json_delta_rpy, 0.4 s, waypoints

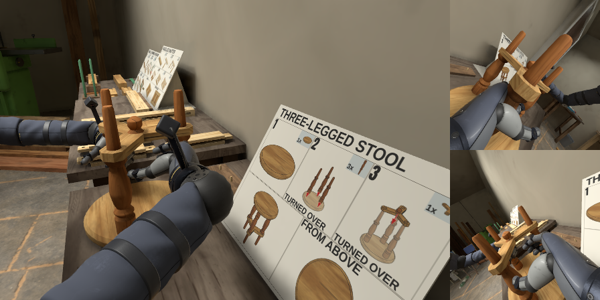R 412 -83 192, -48 82 -31, 83 54 15, 62, tips 15 9 124, 21 85 125, 4 85 126, -12 86 122, -27 86 110. L 359 81 150, -60 -79 -12, -78 61 -13, 15, tips 19 -5 125, 20 -35 73, 6 -34 77, -9 -26 78, -20 -29 83. Base. Camera 260 -635 437, 47 80 -37, 86 -51 -2

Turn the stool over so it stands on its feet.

{"right": {"position": {"x": -13.0, "y": -3.8, "z": -25.3}, "rotation": {"roll": 9.0, "pitch": 6.4, "yaw": -0.3}, "thumb": {"thumb_x": 0.2, "thumb_y": -0.8, "thumb_z": 0.0}, "index": {"index_x": 0.0, "index_y": -0.2, "index_z": 0.0}, "middle": {"middle_x": 0.6, "middle_y": 0.3, "middle_z": -0.2}, "ring": {"ring_x": 0.0, "ring_y": -0.1, "ring_z": 0.0}, "little": {"little_x": -0.5, "little_y": 3.3, "little_z": -1.5}}, "left": {"position": {"x": 0.2, "y": -0.8, "z": -0.1}, "rotation": {"roll": 0.1, "pitch": 0.0, "yaw": -0.5}, "grip": 0.16, "thumb": {"thumb_x": -0.4, "thumb_y": -0.5, "thumb_z": 0.1}, "index": {"index_x": 0.0, "index_y": -1.6, "index_z": -4.3}, "middle": {"middle_x": -0.2, "middle_y": 0.3, "middle_z": -7.2}, "ring": {"ring_x": -0.5, "ring_y": 1.2, "ring_z": -8.7}, "little": {"little_x": 2.3, "little_y": 0.4, "little_z": -0.8}}}
